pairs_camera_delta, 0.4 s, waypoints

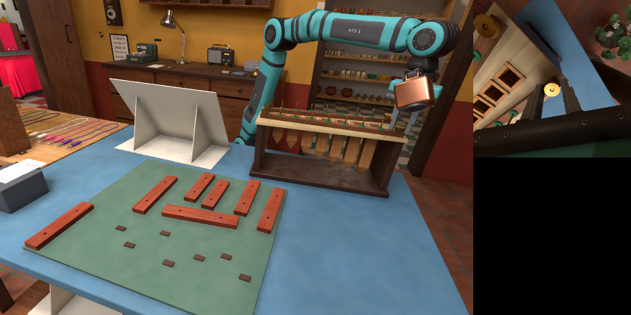R 459 -86 721, -5 88 47, 74 35 -58, 29. Base. Camera 1248, 4 -88 -47

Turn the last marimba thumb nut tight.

position x=+0 y=-1 z=+0 rotation rx=+2.4 ry=-52.3 rz=-28.1
